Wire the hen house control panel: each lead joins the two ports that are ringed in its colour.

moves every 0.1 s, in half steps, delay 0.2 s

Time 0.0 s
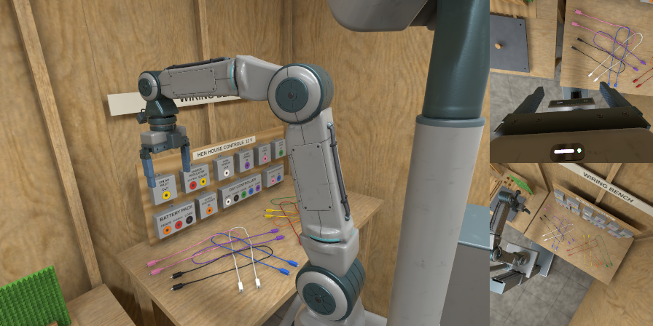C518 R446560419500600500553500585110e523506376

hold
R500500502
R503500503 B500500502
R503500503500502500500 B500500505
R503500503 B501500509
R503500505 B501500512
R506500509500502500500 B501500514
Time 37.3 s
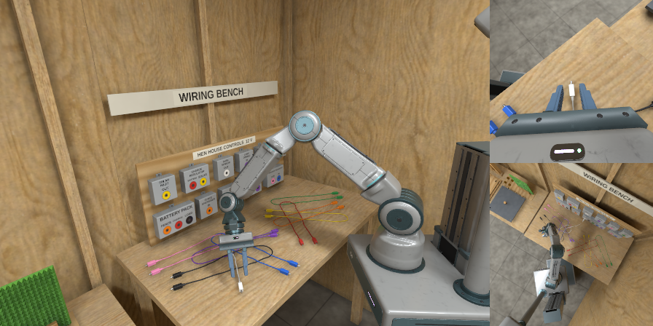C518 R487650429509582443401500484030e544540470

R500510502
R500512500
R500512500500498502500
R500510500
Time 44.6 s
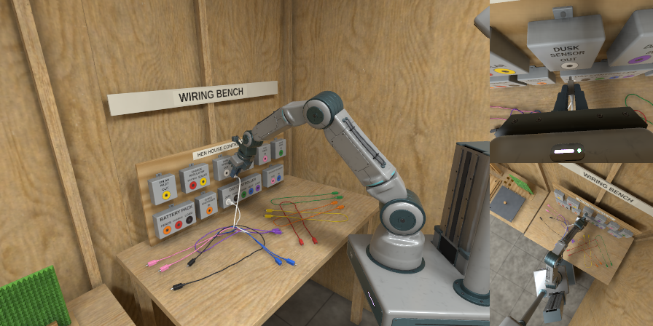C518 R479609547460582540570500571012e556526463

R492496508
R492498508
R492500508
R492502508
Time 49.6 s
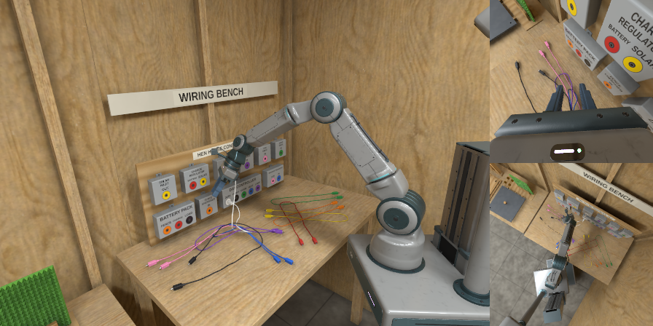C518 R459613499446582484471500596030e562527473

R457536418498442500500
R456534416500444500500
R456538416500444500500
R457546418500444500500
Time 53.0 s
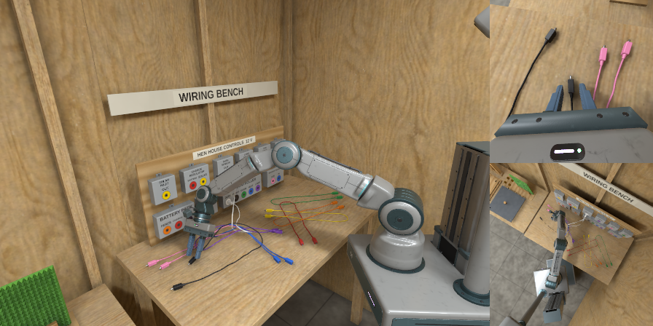C518 R442658466476585453412500547030e532565478

R500508498
R500508498
R497506497
R497506497
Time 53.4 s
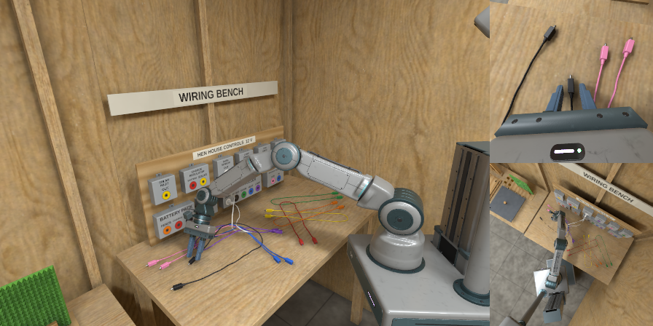C518 R442659466476585453412500547030e532566478

R499506496
R499506496
R499504496
R497508495
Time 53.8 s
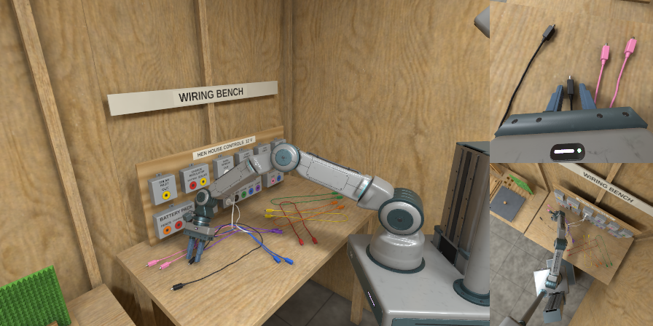C518 R442661465476585453412500547030e531567477

R500500500
hold
hold
hold
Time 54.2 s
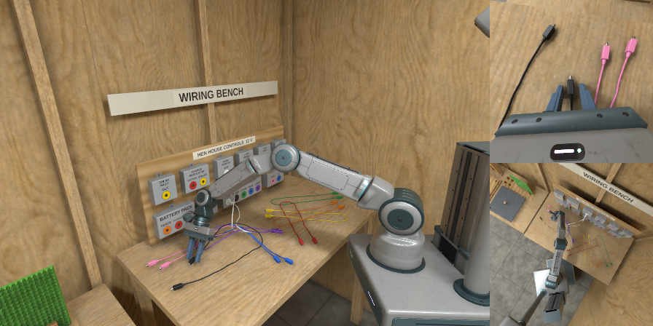C518 R442661465476585453412501547030e531567477

hold
hold
R500500498500500500469
hold
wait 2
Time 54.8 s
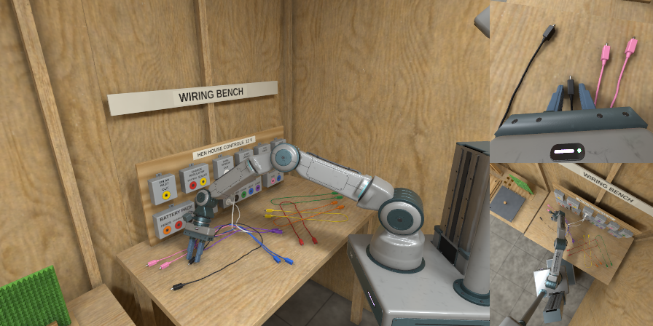C518 R442661465476585453412500547012e531567477

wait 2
R500480500
R500456500
R500426500
R502410500
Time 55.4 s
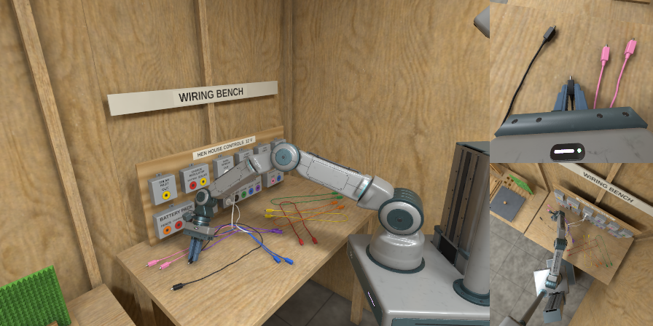C518 R441657465476585453412500547011e532565477

R503396503500502500500
R506388507500504500500
R515388517500508500500
R521390526500512500500
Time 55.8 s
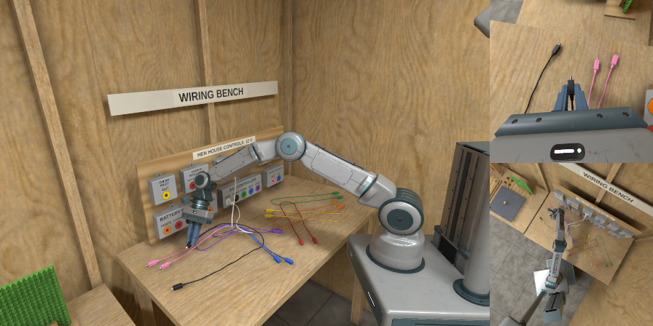C518 R442637465475585454412500548011e537554475

R528394536500516500500
R529396542498518500500
R535402549498524500500
R541410558498530500500
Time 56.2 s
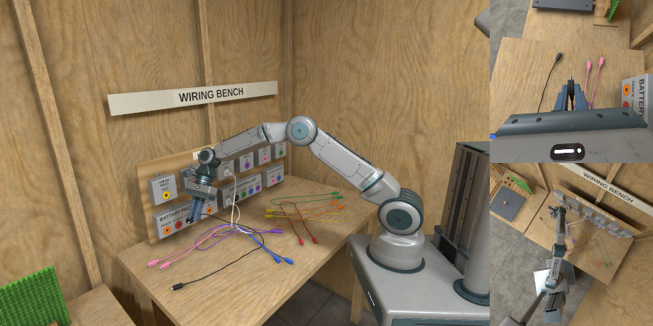C518 R447616472470585457418500557011e546541474

R550424568500536500500
R556440576500542500500
R563460587500550500500
R567472592498554500500
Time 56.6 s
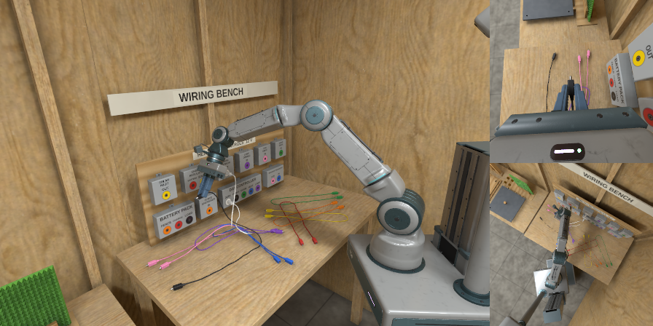C518 R455601483462585463431500572011e555532473

R570484596498556500500
R568488596500558500500
R570490598500558500500
R570490598500558502500
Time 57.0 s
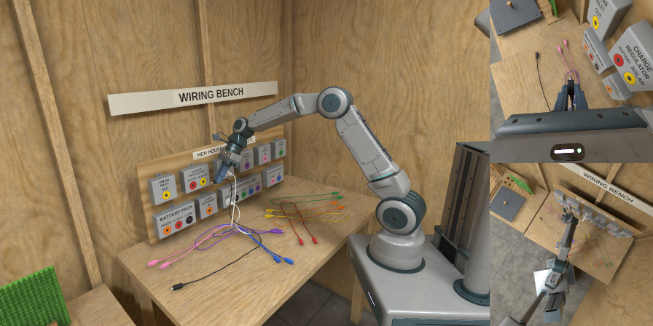C518 R470596504449584482467501594011e571520470

R570492598500558502500
R570490598502558500500
R570490596500558500500
R568490596500558500500
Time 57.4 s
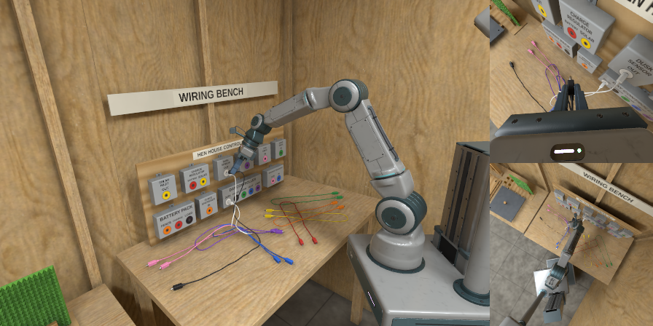C518 R484594524445584504507500600011e578515467

R568490598500558502500
R568492598502558501500
R570504596502558500500
R564520589502554500500
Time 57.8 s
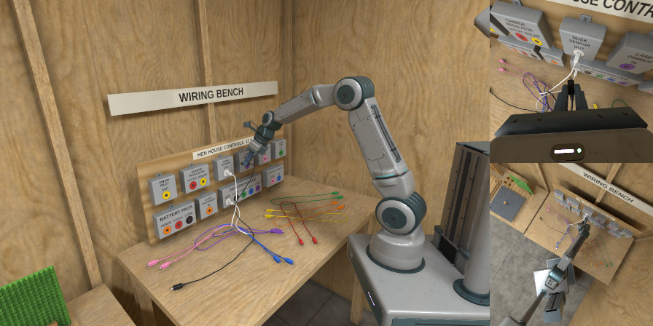C518 R497592544451583525546500589011e580514465

R546552567500538500500
R529582540500524500500
R513602517
R503606505
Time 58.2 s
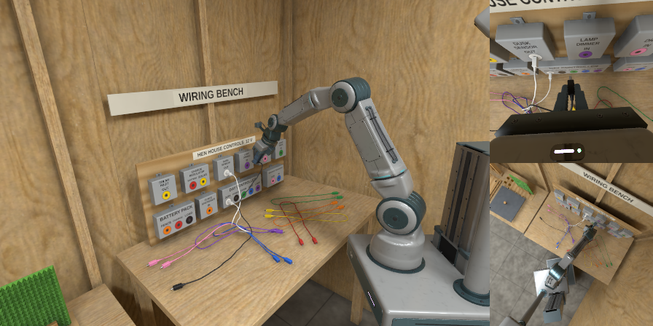C518 R507601558460583538569500572011e576517469

R500606500
R498606499
R483598492
R466584482
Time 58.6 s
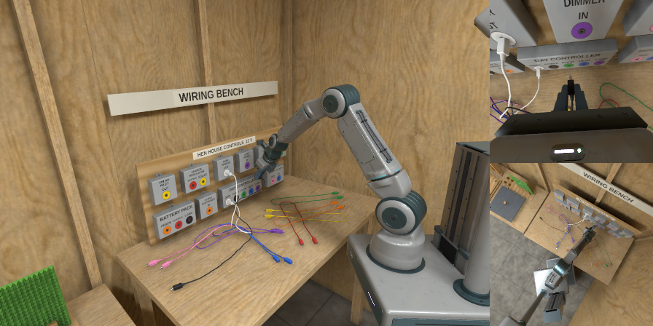C518 R508620558461583539570500571011e573521474

R448562472
R434546469
R433540482
R442544500
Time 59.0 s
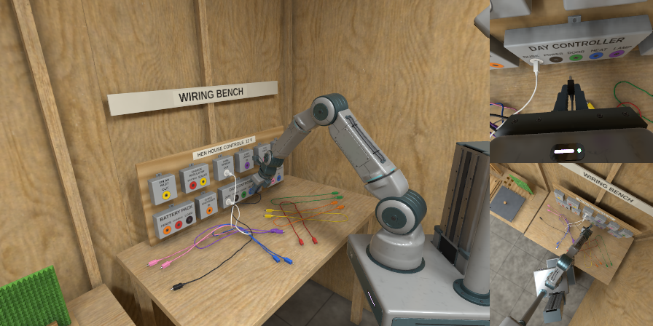C518 R498636554461583539570500571011e564529480

R460542514
R475534517
R488518511
hold
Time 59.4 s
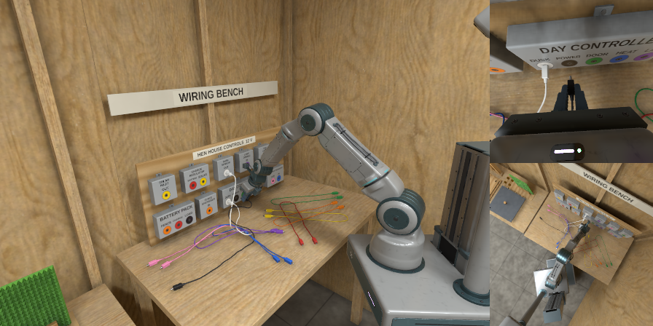C518 R490644555461583539570500571011e556536481

hold
hold
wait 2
R497500503
R493500506500500502500
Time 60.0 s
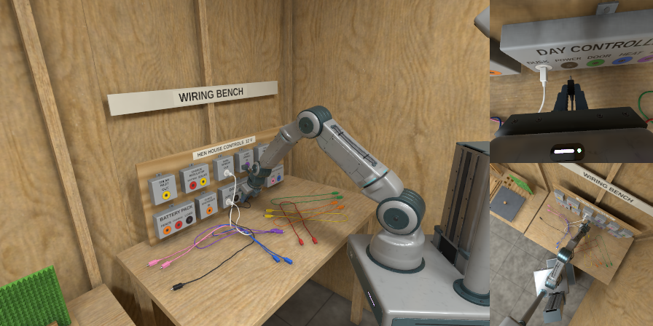C518 R489646556461583539570500571011e555538483

R492500508
R492498510
R490498509
R490500509
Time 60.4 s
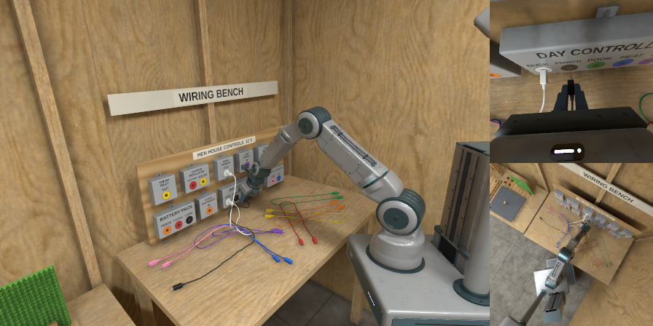C518 R487645557460583539570500571011e555539484

R492500508
R492500510
R492500508
R490500509
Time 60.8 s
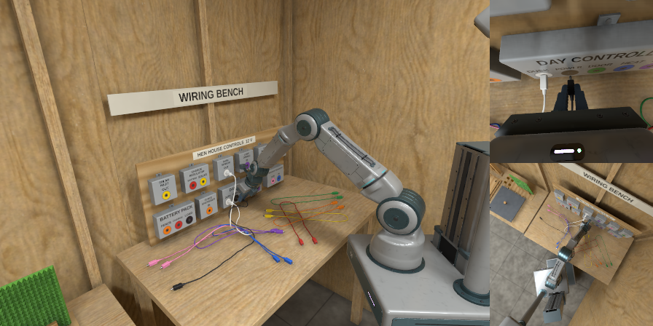C518 R486646559460583539570500571011e553541484

R492498508
R492498510
R488498511
R487498514
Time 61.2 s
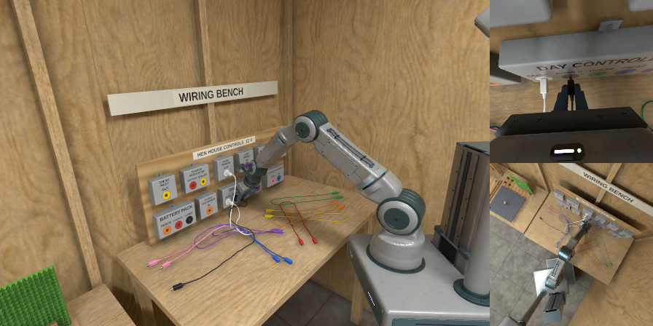C518 R484646560460583538570501571011e552542484

R485498516
R482500519
R481500521
R479500522
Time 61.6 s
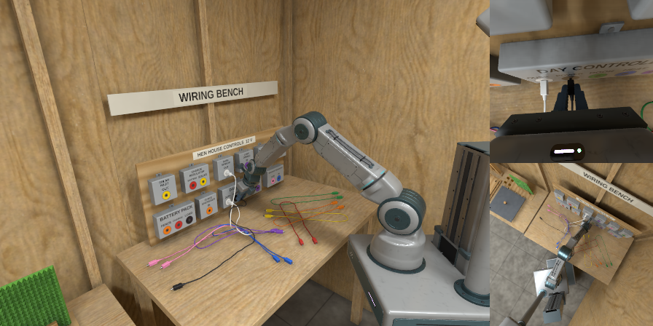C518 R484646561461584538570501571011e551543484

R499502502500500500500
R499500502502500501500
hold
hold
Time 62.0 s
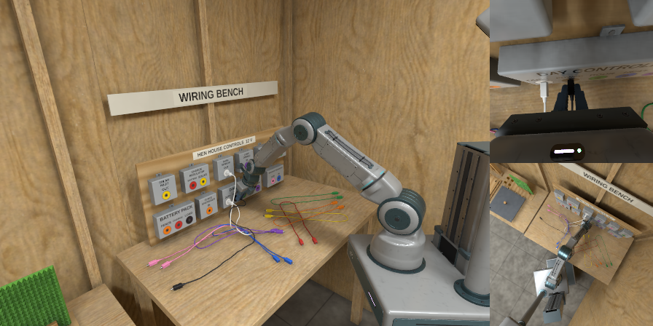C518 R483646561461584538570500571011e551543484

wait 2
R499500504502500501500
R500498502
R502498500502502501500
hold
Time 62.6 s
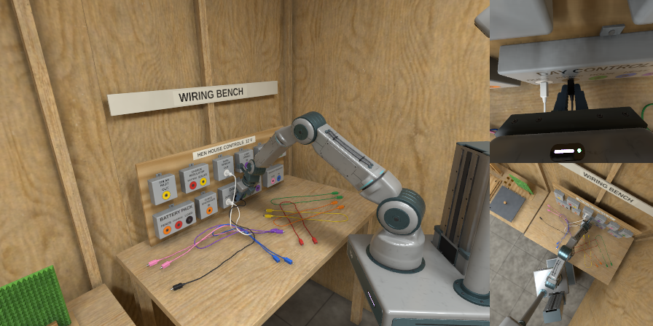C518 R483646561460583539570500571011e551543485

hold
R502498500500500500519
hold
hold
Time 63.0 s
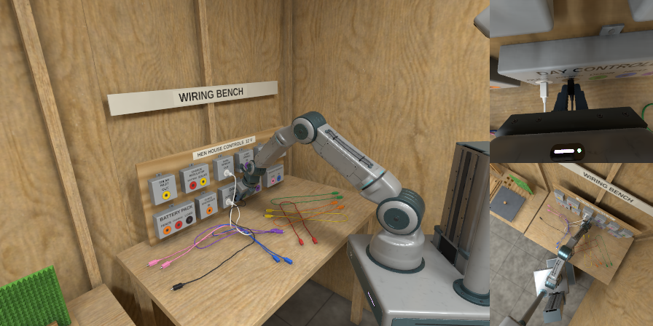C518 R483646561460583539570500571011e551543484

hold
R502498500
R507484496
R517466496
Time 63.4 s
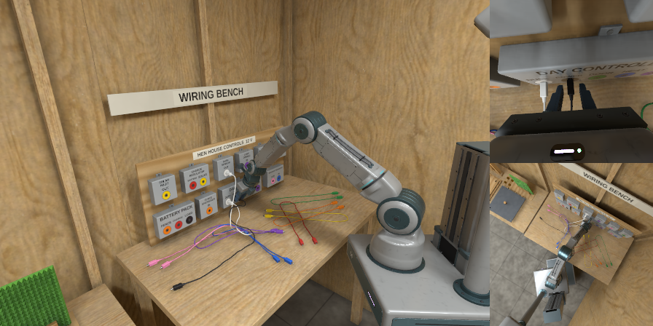C518 R483645561460583539570500571030e551543484

R544458501
R566458510
R580456515
R574444514
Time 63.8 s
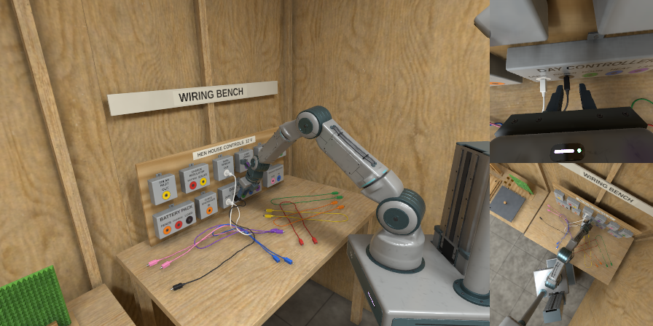C518 R491638562460583540571500571030e558536483

R550422510
R526400504
R508388498500502500500
R504390491500508500500
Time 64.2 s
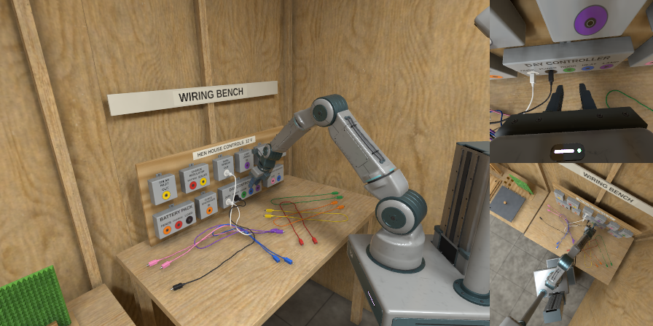C518 R502623564460583539571500571030e568527480

R509410479500526500500
R513436464500544500500
R517472452500554500500
R519498452500558500500
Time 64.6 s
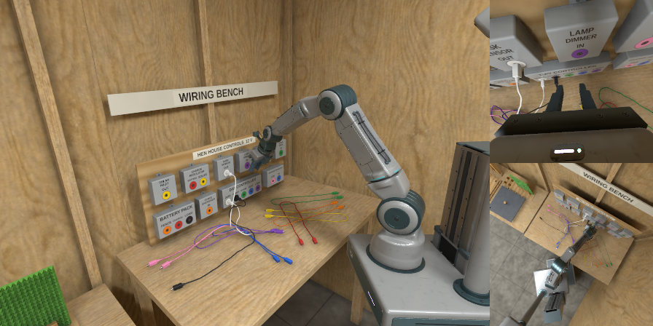C518 R504605560467583545581500559030e568520466

R519514454500558500500
R519516454500558500500
R521514451500558500500
R521514453500560500500
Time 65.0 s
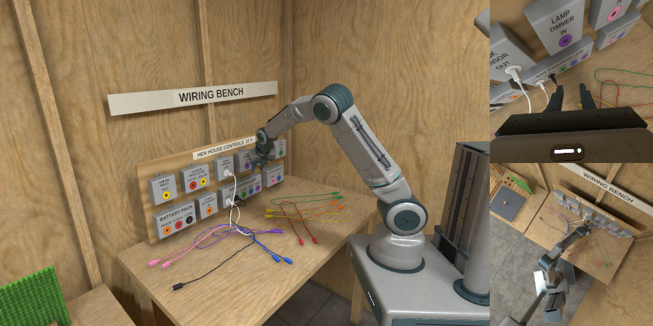C518 R507605552484583554596501528030e560520453

R519514452500560498500
R519514452500558498500
R521514453502558500500
R521514453502558500500
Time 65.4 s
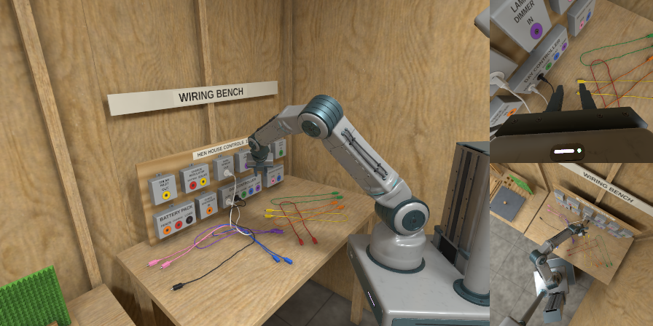C518 R512608541510583555598500483030e546529435

R519514454500558500500
R519514454500558500500e458550473
R521514453500558500500
R521514451500558500500
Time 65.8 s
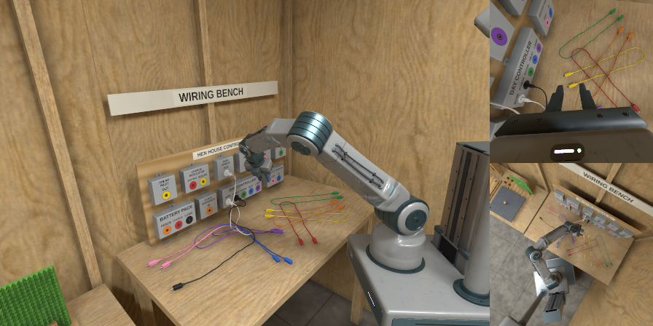C518 R516610531531582548584501445030e537539428

R521514451498558500500
R521514453498558499500
R521514453500558498500
R521514453500558500500
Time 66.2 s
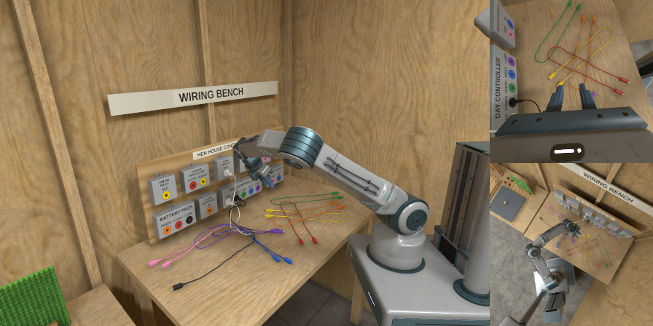C518 R520613522547582532555501417030e531546426

R521516453500558500500
R521520453498558500500
R520544456498554500500
R519570460498550500500
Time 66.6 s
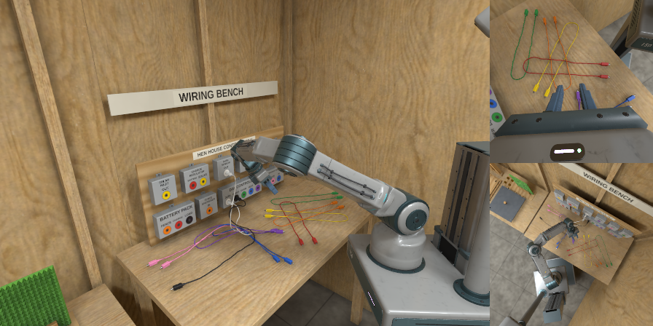C518 R524617512556582511518501402030e528552428

R512596472500534498500
R505606486500520498500e471560509
R500604494e475558506
R501592498e479550507
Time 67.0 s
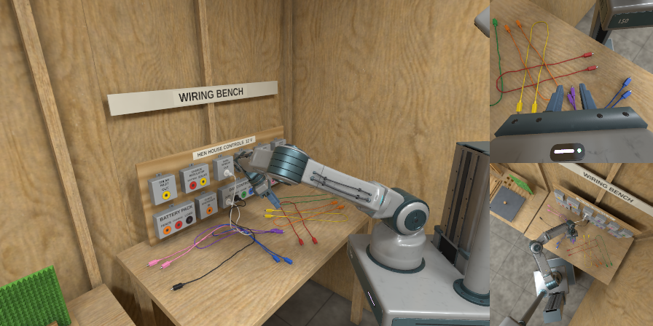C518 R527631507558582497493500400030e525558429

R500572500e486536503
R500550502e491526504
R498526500
R500508500
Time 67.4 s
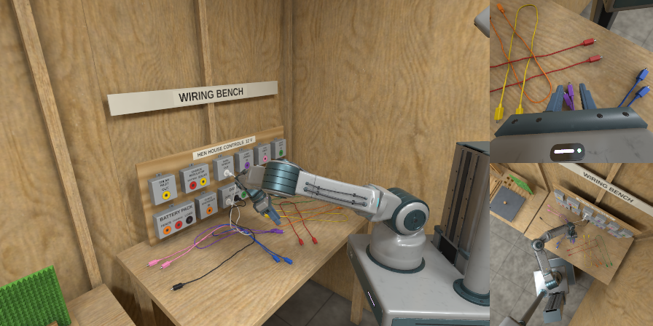C518 R527649506558582495491500400030e520569431

hold
hold
R498500500500498502500
R494502501500494500500
R492504502500490500500
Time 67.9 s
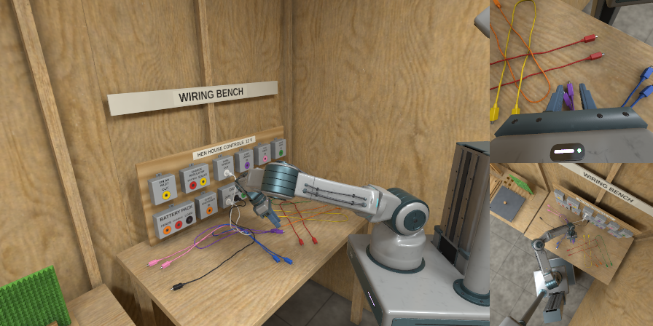C518 R527650506557582496492500400030e520570431

R490506502500488500500
R492506502500488500500
R490506502500488500500
R491506504500490500500
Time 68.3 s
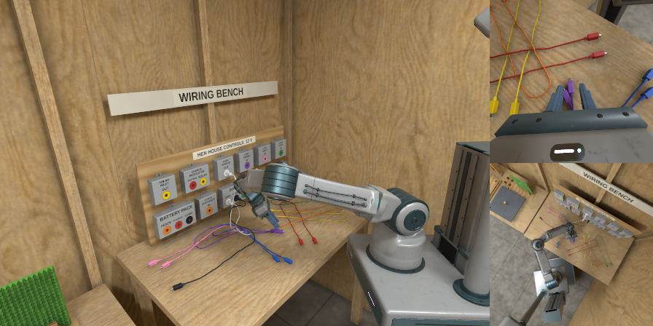C518 R525651507557582500499500400030e520570430

R490506502500490500500
R492506502500490500500
R490506502500488500500
R490504502500488500500
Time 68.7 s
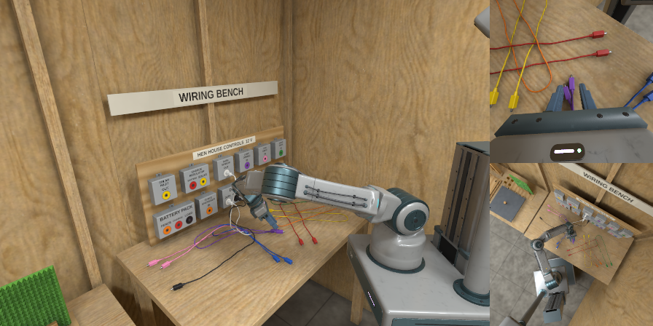C518 R524652507557582503506500400030e519571429

R490504502500488500500
R490506502500488500500
R490506502500490502500
R490506502500490500500
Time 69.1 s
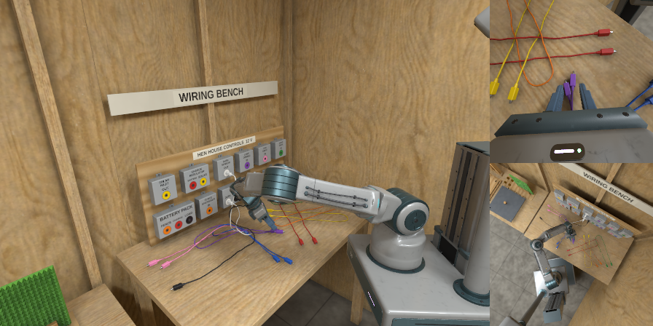C518 R522653508557582509515500401030e519571428

R492504502500490500500
R491506504500488500500
R490506502500488500500
R490506502500488500500
